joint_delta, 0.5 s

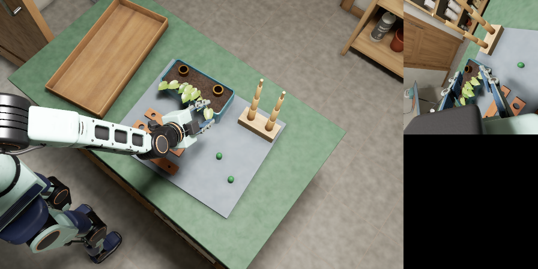R joints 59 36 15 110 92 29 -86, 569 -332 244, 79 2 -62, -44 -68 -59, 48. Torso joints 452. Base. Camera 181 -638 1276, 29 24 -93, 64 -76 0

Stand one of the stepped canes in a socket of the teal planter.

R377631452344584355160500 B500500500
